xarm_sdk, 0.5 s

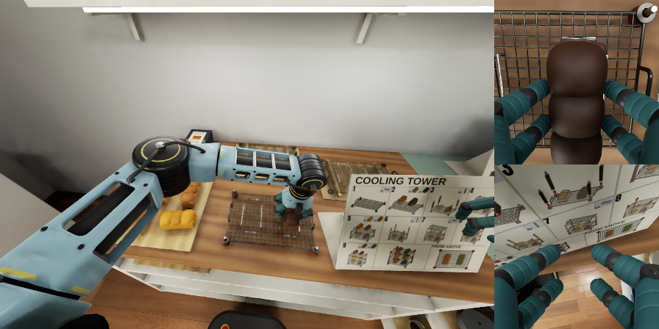R 352 -482 1081, 17 -4 -99, -21 -98 0, 27, tips 19 -22 131, 19 21 131, -19 21 131, -19 -21 131. L 439 -107 937, 14 0 -99, 0 -100 0, 45, tips 19 31 131, 19 -31 131, -19 -30 131, -19 31 131. Base. Head 6 44. Camera 135 6 1430, 71 8 -69, 10 -99 0
right.set_servo_cartesian([351.6, -481.9, 1081.3, 179.9, -9.9, -12.1])
right.set_gripper_position(202)
right.move_thumb(18.6, -21.8, 131.3)
right.move_index(18.6, 21.0, 131.3)
right.move_middle(-18.6, 21.0, 131.3)
right.move_ring(-18.6, -21.1, 131.3)
left.set_servo_cartesian([438.5, -107.5, 936.6, -180.0, -8.2, -0.2])
left.set_gripper_position(343)
left.move_thumb(18.6, 30.7, 130.7)
left.move_index(18.6, -30.6, 131.1)
left.move_middle(-18.6, -30.5, 131.1)
left.move_ring(-18.6, 30.5, 131.0)
base.move(0.0, 0.0, 0.0)
head.move(6.0, 43.9)

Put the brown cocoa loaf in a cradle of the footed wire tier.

right.set_servo_cartesian([351.5, -481.8, 1081.3, 179.8, -9.9, -12.1])
right.set_gripper_position(201)
right.move_thumb(18.6, -21.8, 131.7)
right.move_index(18.6, 21.4, 131.3)
right.move_middle(-18.6, 21.4, 131.3)
right.move_ring(-18.6, -21.4, 131.3)
left.set_servo_cartesian([437.4, -109.2, 908.6, -180.0, -8.2, -0.2])
left.set_gripper_position(231)
left.move_thumb(18.6, 29.1, 130.4)
left.move_index(18.6, -27.6, 130.7)
left.move_middle(-18.6, -27.5, 130.7)
left.move_ring(-18.6, 27.2, 130.5)
base.move(-0.2, 0.0, 0.0)
head.move(5.9, 43.9)
